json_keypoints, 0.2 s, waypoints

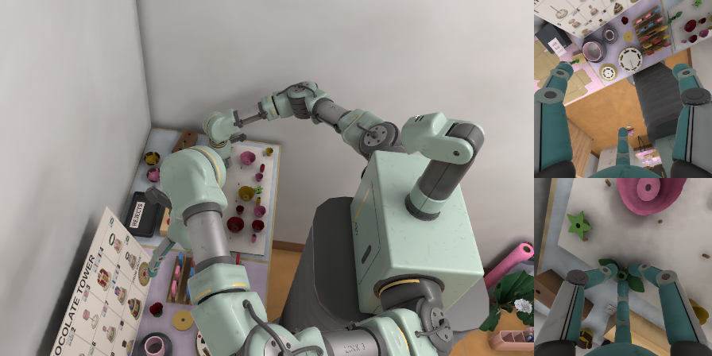R 457 -533 30, 0 -20 -98, 1 98 -20, 20, tips 0 -18 147, 16 9 147, -16 9 147. L 446 99 520, 0 0 -100, 0 -100 0, 142, tips 0 82 147, 71 -41 147, -71 -41 147. Base. Camera 381 515 1291, -6 -62 -78, -99 -4 11
{"right": {"points": [457.9, -509.3, 148.0, 457.2, -553.2, 34.5, 457.7, -513.7, 26.4], "thumb": [0.0, -17.7, 146.7], "index": [15.6, 9.2, 146.9], "middle": [-16.0, 9.4, 146.8]}, "left": {"points": [446.4, 98.8, 639.5, 446.3, 17.8, 519.4, 445.9, 179.9, 519.6], "thumb": [0.0, 82.0, 146.6], "index": [71.1, -41.0, 146.5], "middle": [-71.1, -41.0, 146.5]}, "base": [0.0, 0.0, 0.000]}

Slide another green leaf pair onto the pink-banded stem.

{"right": {"points": [457.5, -509.6, 148.9, 457.2, -543.1, 33.2, 457.4, -523.5, 29.3], "thumb": [0.0, -12.7, 146.7], "index": [10.6, 6.2, 146.9], "middle": [-12.5, 6.9, 146.1]}, "left": {"points": [446.3, 99.1, 639.7, 446.3, 18.1, 519.8, 445.9, 180.2, 519.7]}, "base": [-0.1, 0.3, -0.001]}
